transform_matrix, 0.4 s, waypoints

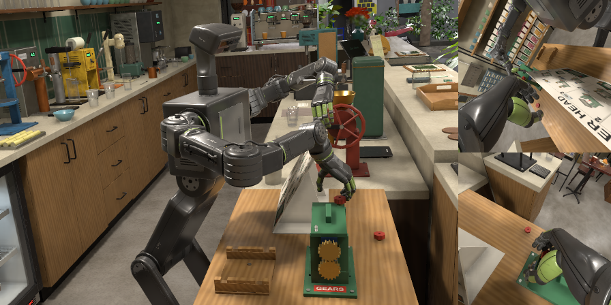R 422 14 197, -33 21 -92, 90 38 -23, 54, tips 15 12 124, 21 81 125, 4 81 125, -10 86 122, -26 89 108. L 302 312 322, 22 -6 -97, 3 100 -5, 25, tips 15 -27 124, 21 -67 126, 3 -67 125, -13 -67 121, -27 -69 109. Base. Camera 860 -1385 767, -47 84 -28, 88 47 -7
right matrix: -0.302 0.895 -0.328 0.422 0.901 0.380 0.208 0.014 0.311 -0.233 -0.921 0.197; gripper: 0.054; thumb: 0.015 0.012 0.124; index: 0.021 0.081 0.125; middle: 0.004 0.081 0.125; ring: -0.010 0.086 0.122; little: -0.026 0.089 0.108
left matrix: -0.975 0.033 0.221 0.302 0.021 0.998 -0.055 0.312 -0.223 -0.049 -0.974 0.322; gripper: 0.025; thumb: 0.015 -0.027 0.124; index: 0.021 -0.067 0.126; middle: 0.003 -0.067 0.125; ring: -0.013 -0.067 0.121; little: -0.027 -0.069 0.109
base: 0.000 0.000 0.000

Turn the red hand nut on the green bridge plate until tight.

right matrix: -0.290 0.897 -0.333 0.446 0.907 0.368 0.203 -0.047 0.304 -0.243 -0.921 0.196; thumb: 0.015 0.011 0.124; index: 0.021 0.080 0.125; middle: 0.005 0.081 0.125; ring: -0.013 0.078 0.121; little: -0.028 0.084 0.109
left matrix: -0.975 0.032 0.221 0.301 0.021 0.998 -0.055 0.312 -0.222 -0.049 -0.974 0.321; ring: -0.013 -0.068 0.122; little: -0.028 -0.069 0.109
base: 0.000 0.000 -0.001
